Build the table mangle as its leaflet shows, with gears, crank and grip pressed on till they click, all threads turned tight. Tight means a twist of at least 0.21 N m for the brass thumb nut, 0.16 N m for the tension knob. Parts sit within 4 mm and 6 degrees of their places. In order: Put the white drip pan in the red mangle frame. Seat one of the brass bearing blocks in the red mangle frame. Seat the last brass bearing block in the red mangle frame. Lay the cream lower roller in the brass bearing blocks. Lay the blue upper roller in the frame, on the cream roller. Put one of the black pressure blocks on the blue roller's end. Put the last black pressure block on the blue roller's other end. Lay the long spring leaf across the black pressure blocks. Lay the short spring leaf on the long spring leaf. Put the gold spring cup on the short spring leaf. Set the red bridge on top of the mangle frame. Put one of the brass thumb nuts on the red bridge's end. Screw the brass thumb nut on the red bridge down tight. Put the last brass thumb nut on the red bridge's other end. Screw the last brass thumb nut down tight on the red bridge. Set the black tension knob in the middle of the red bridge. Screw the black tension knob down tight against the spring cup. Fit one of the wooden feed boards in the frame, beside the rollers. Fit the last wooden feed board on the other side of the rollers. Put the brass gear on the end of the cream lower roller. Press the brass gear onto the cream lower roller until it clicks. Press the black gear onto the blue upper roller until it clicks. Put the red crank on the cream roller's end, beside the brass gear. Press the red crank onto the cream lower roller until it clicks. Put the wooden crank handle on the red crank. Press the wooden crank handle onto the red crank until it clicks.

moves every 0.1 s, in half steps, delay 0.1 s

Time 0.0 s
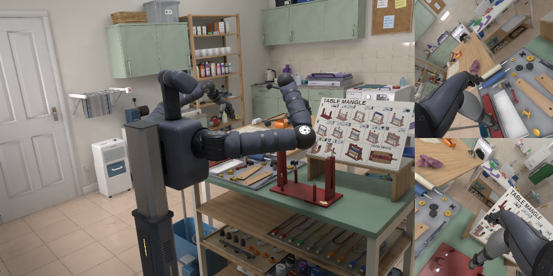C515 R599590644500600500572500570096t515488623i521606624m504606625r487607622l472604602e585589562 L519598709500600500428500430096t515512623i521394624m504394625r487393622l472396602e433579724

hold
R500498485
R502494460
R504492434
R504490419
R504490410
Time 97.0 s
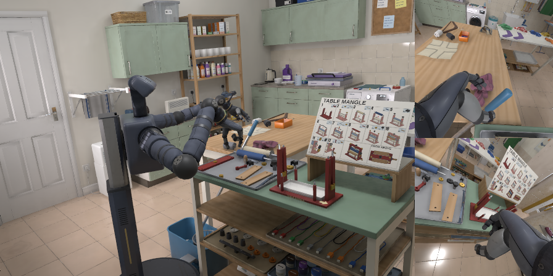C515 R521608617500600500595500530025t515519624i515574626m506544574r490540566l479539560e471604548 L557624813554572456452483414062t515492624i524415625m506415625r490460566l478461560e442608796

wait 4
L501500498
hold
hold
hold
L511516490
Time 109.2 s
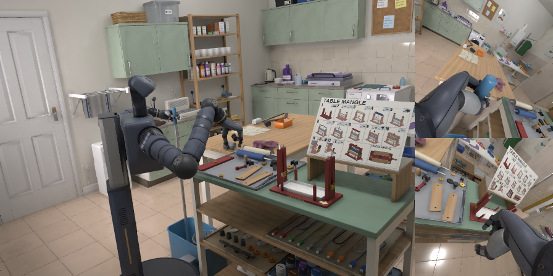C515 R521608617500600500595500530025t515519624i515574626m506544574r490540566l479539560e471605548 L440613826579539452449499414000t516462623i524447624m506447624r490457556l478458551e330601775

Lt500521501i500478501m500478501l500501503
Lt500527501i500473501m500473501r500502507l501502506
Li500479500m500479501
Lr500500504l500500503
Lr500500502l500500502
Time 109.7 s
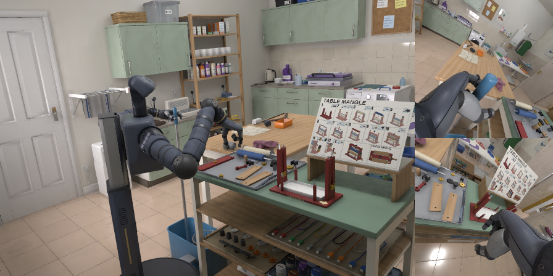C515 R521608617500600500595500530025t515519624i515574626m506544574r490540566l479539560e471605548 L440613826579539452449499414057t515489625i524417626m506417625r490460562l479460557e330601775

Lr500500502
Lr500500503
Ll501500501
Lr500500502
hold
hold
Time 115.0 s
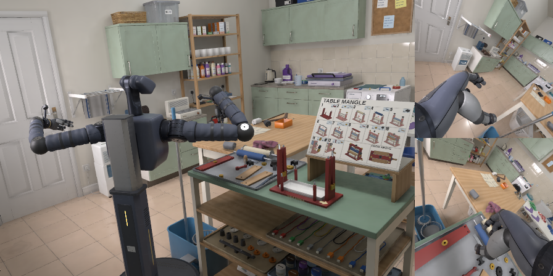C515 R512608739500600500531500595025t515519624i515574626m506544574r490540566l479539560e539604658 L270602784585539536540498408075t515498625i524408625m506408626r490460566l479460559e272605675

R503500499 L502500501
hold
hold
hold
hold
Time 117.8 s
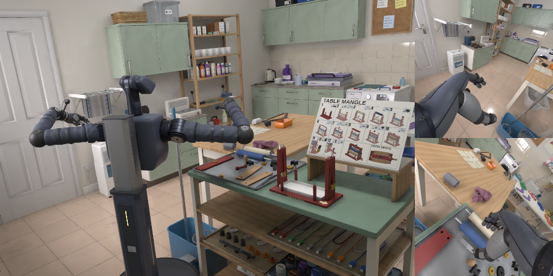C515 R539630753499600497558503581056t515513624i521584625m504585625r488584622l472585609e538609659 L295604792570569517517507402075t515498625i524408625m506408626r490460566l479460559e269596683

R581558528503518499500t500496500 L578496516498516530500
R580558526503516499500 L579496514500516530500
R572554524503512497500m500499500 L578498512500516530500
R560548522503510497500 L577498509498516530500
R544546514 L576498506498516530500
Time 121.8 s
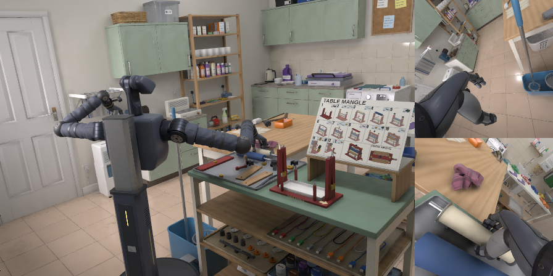C515 R568665764500600500573500568041t515518625i521574625m504574626r488574622l472577609e535624668 L347607792500600500470500405075t515498625i524408625m506408626r490460566l479460559e276599739

Rt502528493i500486497m500492498r500496499
Rt504544482i499476493m500487495r500493498
Rt505547479i499473492m500485495r500492498
Rt506548478i499472491m501484495l501497500
hold
Rm501484495
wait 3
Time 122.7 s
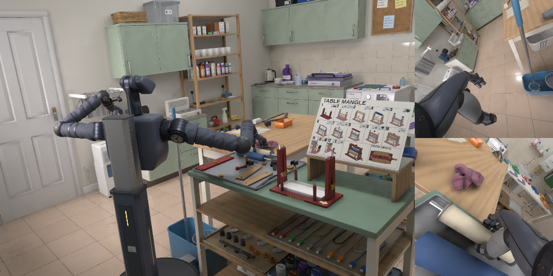C515 R568665764500600500573500568037t516521624i521573625m504573625r487574621l472571610e535624668 L347607792500600500470500405075t515498625i524408625m506408626r490460566l479460559e276599739

R498498499
R498496499
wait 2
R498482499
R498464499
R498440499l500497499
R499420493500502500500
R499418462498504499500
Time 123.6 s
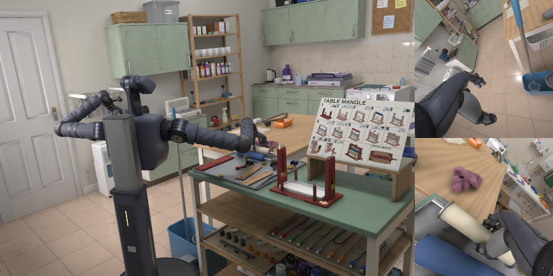C515 R568660764500600500573500568037t518521624i521573625m504573625r487572621l473569609e536623668 L347607792499600500470500405075t515498625i524408625m506408626r490460566l479460559e276599739

R500428428496504500500t502548477r501494499l500498500
R506442405496504500500
R509446397496504500500
R511450398495504502500t501548477r500493499l500500501
R511450403495502502500e469350419 L496500500
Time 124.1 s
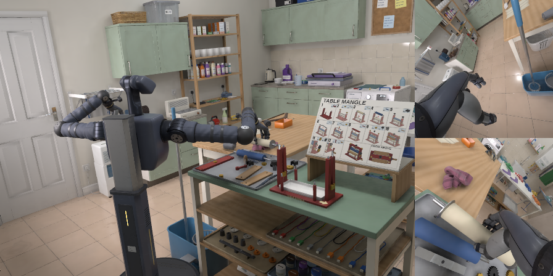C515 R569643745500600497576502565036t518521624i521573625m504573625r488572621l472568609e537604651 L347607792499600500470500405075t515498625i524408625m506408626r490460566l479460559e276599740

R516450402496502500500e456370429
R519452399497504501500e449398432
R523454397497504501500t500548478r501492498l500501499e448424439
R525454396497502501500
R526454398497502501500
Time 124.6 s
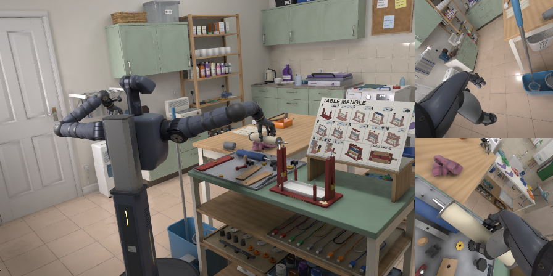C515 R574632719499600493577505563037t518521624i521573625m504573625r487572622l472569610e526572632 L347607792500600500470500405075t515498625i524408625m506408626r490460566l479460559e276598739

R526454400t500548477l501497500
R525456402
R527456401499502502500
R527458401
R528458399
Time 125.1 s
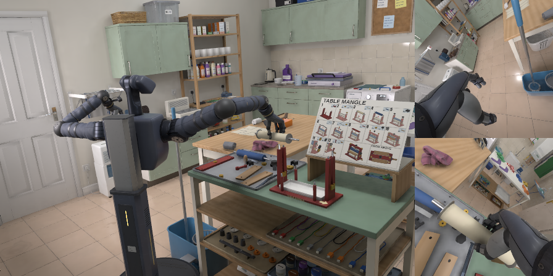C515 R582622691498600492578506562037t517521624i521573625m504573625r488572622l473569609e514566618 L347607792500600500470500405075t515498625i524408625m506408626r490460566l479460559e276598739

R526458400
R526460400500500500500
R526462400502498501500
R526464398502498501500
R526464398503498499500
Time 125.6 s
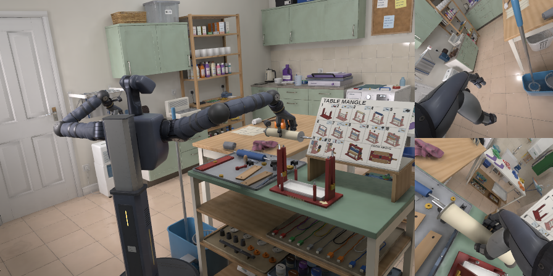C515 R590612664497600493578507563037t517521624i521573625m504573625r488572622l473569609e507570609 L347607792500600500470500405075t515498625i524408625m506408626r490460566l479460559e276598739

R523468397503498499500
R521474396503498499500
R519480395503498499500
R515490393505498498500
R512502396505496498500e508520501
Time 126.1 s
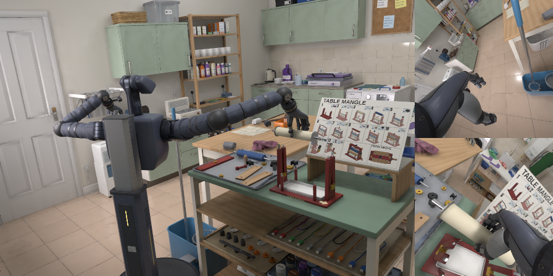C515 R597606636498600496576504564037t517521624i521573625m504573625r488572622l473569609e506575606 L347607792500600500470500405075t515498625i524408625m506408626r490460566l479460559e276598739

R505520413503496497500e507522499
R500534435t499548477l500499500e502526494
R498544460501498498500e495528491
R497544481e493524491
R496526494e494516493
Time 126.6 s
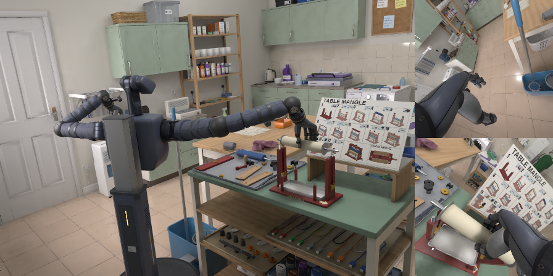C515 R599614615500600500575500566037t515521624i521573625m504573625r488573622l472569609e507583604 L347606792500600500470500405075t515498625i524408625m506408626r490460566l479460559e276599739

R496504498500500500500e501506498
Rl501497499e497498501 L497502501
hold
R497492501
hold
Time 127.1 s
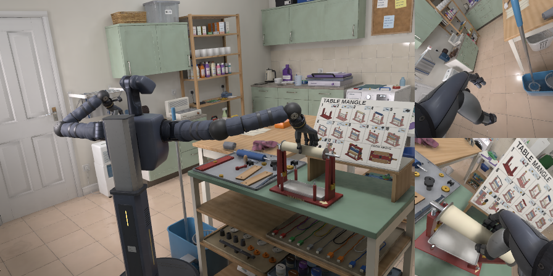C515 R599618614500600500575500567037t515521624i521573625m504573625r488573622l472570609e507585604 L347607792499600500470500405075t515498625i524408625m506408626r490460566l479460559e276599740

hold
R500494504500498500500
R504494506498496499500
R504496506
R502498505499498497500
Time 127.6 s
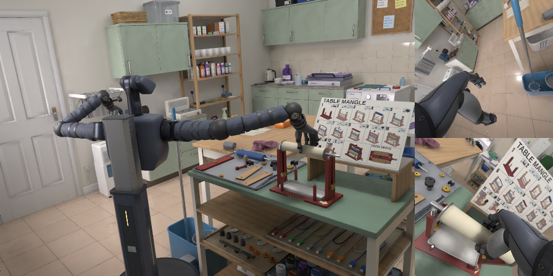C515 R600618614500600500574500568037t515521624i521573625m504573625r488573622l472569609e508585604 L347607792500600500470500405075t515498625i524408625m506408626r490460566l479460559e276599740

R499500502
R497502501500500500500
R497504501
R497504501
R497504501t502548478l500497500
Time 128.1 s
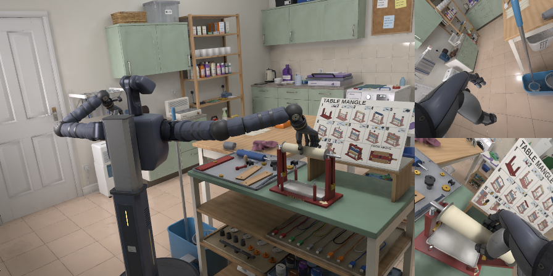C515 R601620615500600499573500568037t515521624i521573625m504573625r488573622l472569609e508586604 L347607792500600500470500405075t515498625i524408625m506408626r490460566l479460559e276599740

R497504501
R497502501
R497502501
hold
hold
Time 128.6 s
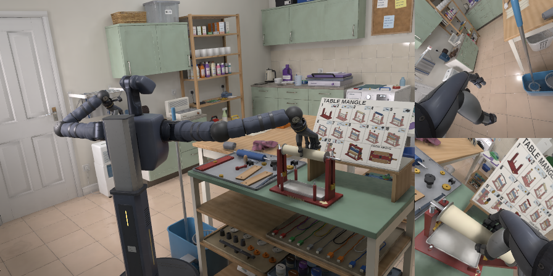C515 R601623615500600499573500568037t515521624i521573625m504573625r488573622l472569609e508588604 L347607792500600500470500405075t515498625i524408625m506408626r490460566l479460559e276599740

hold
hold
hold
R496492500
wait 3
R497514501
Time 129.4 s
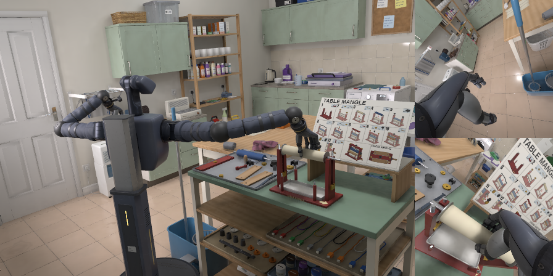C515 R600623615500600499573500568037t515521624i521573625m504573625r488573622l472569609e508588604 L347607792499600500470500405075t515498625i524408625m506408626r490460566l479460559e276599740

R497536501
R498546499
R498546499
R498546499
R496546500e493518495
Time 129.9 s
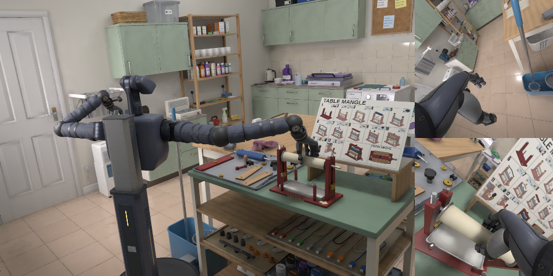C515 R601633615500600500573500568037t515521624i521573625m504573625r488573622l472569609e507593603 L347607792499600500470500405075t515498625i524408625m506408626r490460566l479460559e276599740

R496546500e494518498 Le498496495
R498544499e499524497
R498538499e498520499
R498530499e500514500
R497520501e500508500
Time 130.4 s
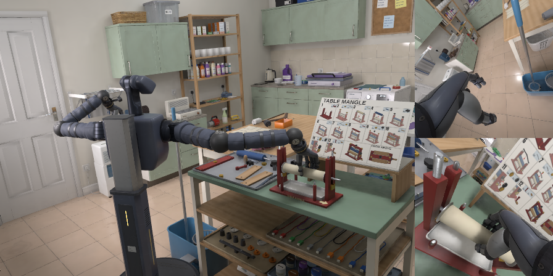C515 R601647615500600500573500568037t515521624i521573625m504573625r488573622l472570609e506599602 L347607792499600500470500405075t515498625i524408625m506408626r490460566l479460559e276598739

R497512501499500497500t503548477r501491497
R497504501
R496498500500500500500
R497494501
hold
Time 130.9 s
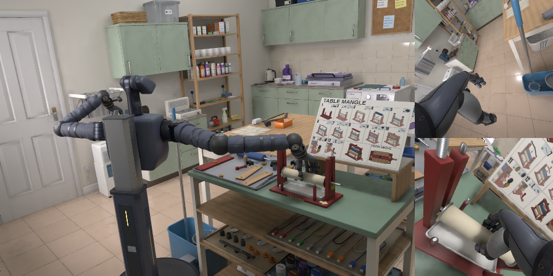C515 R600652615501600499573500569037t515521624i521573625m504573625r488573621l472569609e506601602 L347607792499600500470500405075t515498625i524408625m506408626r490460566l479460559e276598739

R498496499t501538486i499479494m500489496r501494499l500498500
Rt500514497i500493499m500496499r500498500l500499500
Rt500499500i500501500m500501500r500501500l500501500
Rt500498500i500502500m500502500r500502500l500502500
Rt500498500i500503500m500503500r500503500l500504500
